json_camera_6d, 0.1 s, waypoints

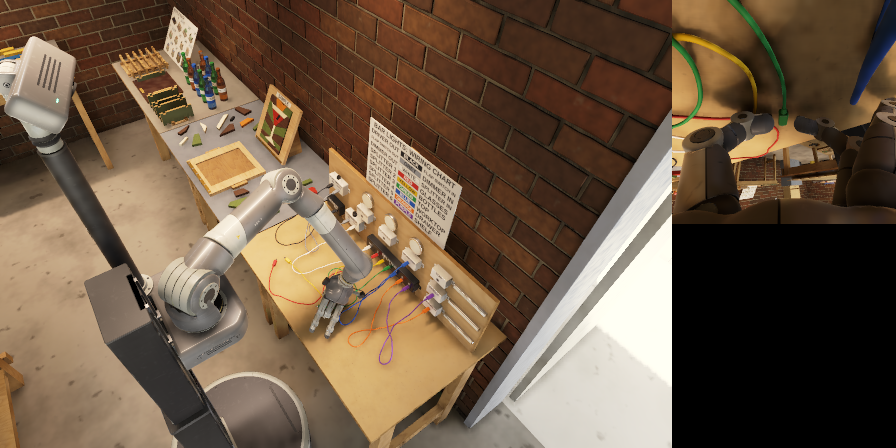R -49 313 1643, -46 62 63, -11 67 -74, 24, tips 0 -24 158, 30 122 159, 0 23 160, -30 122 160. Base. Camera 2280, 0 -67 -74
{"arm": {"position": [-0.049, 0.313, 1.643], "rotation": [0.880, 0.408, 0.244, -0.106, 0.669, -0.735], "gripper": 0.024, "thumb": [0.000, -0.024, 0.158], "index": [0.030, 0.122, 0.159], "middle": [0.000, 0.023, 0.160], "ring": [-0.030, 0.122, 0.160]}, "base": [0.000, 0.000, 0.000]}

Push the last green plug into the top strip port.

{"arm": {"position": [-0.048, 0.315, 1.645], "rotation": [0.881, 0.407, 0.242, -0.107, 0.670, -0.735], "gripper": 0.025, "thumb": [0.000, -0.024, 0.158], "index": [0.030, 0.126, 0.156], "middle": [0.000, 0.023, 0.161], "ring": [-0.030, 0.125, 0.156]}, "base": [0.000, 0.000, 0.001]}
